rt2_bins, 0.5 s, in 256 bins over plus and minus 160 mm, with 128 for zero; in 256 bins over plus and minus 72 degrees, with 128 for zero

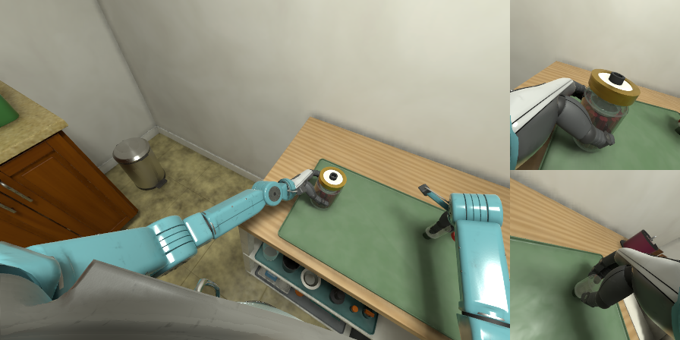R 468 -436 68, -1 0 -100, 51 -86 0, 30, tips 15 23 125, 24 69 126, 6 68 125. L 516 -112 61, 1 -87 -50, -100 -1 0, 73, tips 15 -3 125, 21 -90 126, 4 -92 125. Base. Camera 109 19 642, 59 15 -79, 25 -97 0

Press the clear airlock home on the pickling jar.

0 128 128 128 128 128 128 226 131 157 115 126 113 123 127 115 122 128 128 128 128 128 128 102 128 128 128 128 128 128 128 128 128 128 128 128
